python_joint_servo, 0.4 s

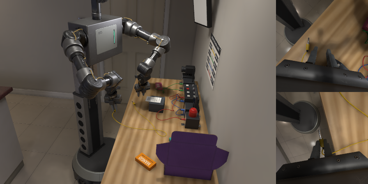R joints 65 29 -106 127 -68 -36 68, 309 -146 85, 1 18 -98, 92 38 7, 13. L joints 81 2 -126 101 -70 4 -26, 334 141 84, -30 29 -91, 59 81 7, 30. Torso joints 931. Base. Camera 1175 -1171 962, -48 73 -48, 83 56 2
right.servo_j([1.128, 0.514, -1.842, 2.215, -1.194, -0.623, 1.189])
right.gripper.move(0.013)
left.servo_j([1.416, 0.034, -2.199, 1.766, -1.229, 0.078, -0.461])
left.gripper.move(0.030)
torso.move(0.931)
base.move(0.000, 0.000, 0.000)

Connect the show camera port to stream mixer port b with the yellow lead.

right.servo_j([1.132, 0.511, -1.844, 2.210, -1.202, -0.614, 1.200])
right.gripper.move(0.000)
left.servo_j([1.369, -0.133, -2.231, 1.814, -1.232, -0.105, -0.509])
